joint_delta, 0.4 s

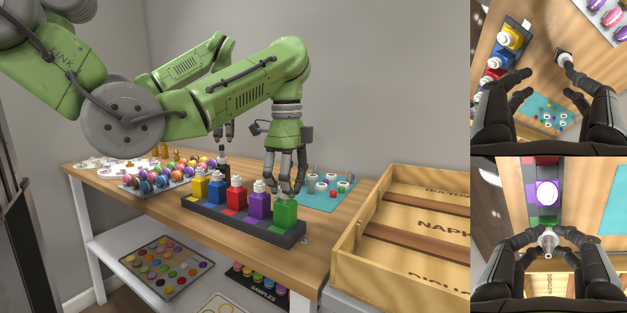R joints 0 -27 57 82 121 146 102, 416 -201 970, 0 0 -100, 94 34 0, 10, tips 20 -12 145, 18 14 146, -18 11 145, -18 -11 146. L joints -16 -25 75 68 107 162 -3, 434 99 1045, 0 0 -100, 58 81 0, 52, tips 19 34 146, 18 -34 146, -18 -34 146, -18 34 146. Torso joints 835. Base. Camera 83 -563 1170, 49 84 -25, 86 -51 -4

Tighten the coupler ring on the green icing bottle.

R500505492506495509537490t498519490i501469483m502475486r502528484 L500500500500500500500501t500501500i500500500m500500500r500501500 B500500500
